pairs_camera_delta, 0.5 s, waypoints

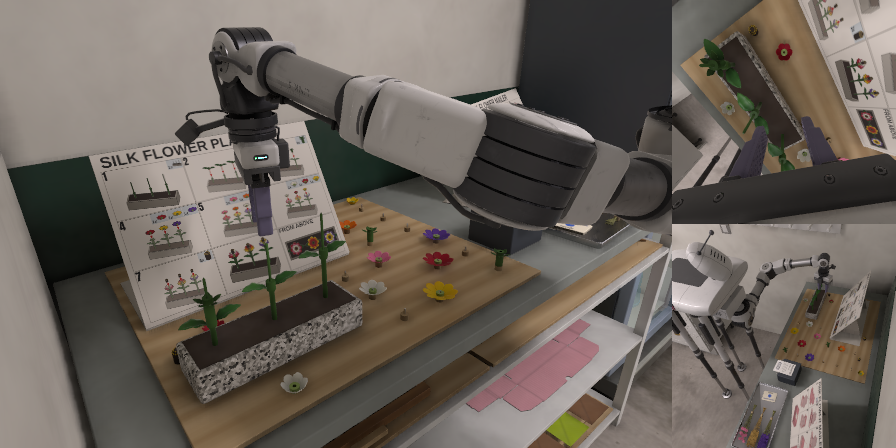R -108 -6 634, 3 92 40, -32 -37 87, 44. Base. Camera 443, -4 -92 -40

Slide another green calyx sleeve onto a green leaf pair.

position x=+95 y=-22 z=+159 rotation rx=+0.2 ry=+0.2 rz=-0.2 | base forward=+0 left=+0 turn_left=+0.0
